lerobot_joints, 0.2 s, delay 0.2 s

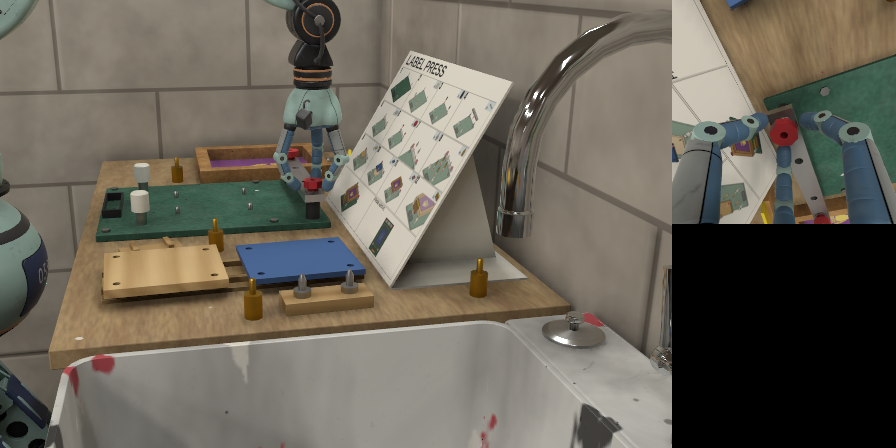R joints -2 27 101 0 44 -129, 486 18 75, 0 1 -100, -66 75 1, 40, tips 0 -28 146, 24 14 146, -24 14 147. Torso joints 268. Base. Camera 266 -1184 391, 20 93 -30, 98 -21 1
{"j1.pos": -1.9, "j2.pos": 26.8, "j3.pos": 100.6, "j4.pos": 0.1, "j5.pos": 44.4, "j6.pos": -129.5, "grip.pos": 28, "thumb_x.pos": 0.0, "thumb_y.pos": -28.1, "thumb_z.pos": 146.2, "index_x.pos": 24.3, "index_y.pos": 14.0, "index_z.pos": 146.5, "middle_x.pos": -24.2, "middle_y.pos": 13.9, "middle_z.pos": 146.5, "t1.pos": 268.2, "forward.pos": 0.0, "left.pos": 0.0, "turn_left.pos": 0.0}

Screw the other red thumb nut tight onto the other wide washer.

{"j1.pos": -2.0, "j2.pos": 26.8, "j3.pos": 100.8, "j4.pos": -0.2, "j5.pos": 44.2, "j6.pos": -165.8, "grip.pos": 29, "thumb_x.pos": 0.0, "thumb_y.pos": -28.0, "thumb_z.pos": 146.3, "index_x.pos": 24.7, "index_y.pos": 14.1, "index_z.pos": 146.5, "middle_x.pos": -24.9, "middle_y.pos": 13.9, "middle_z.pos": 146.5, "t1.pos": 268.2, "forward.pos": 0.0, "left.pos": 0.0, "turn_left.pos": 0.0}
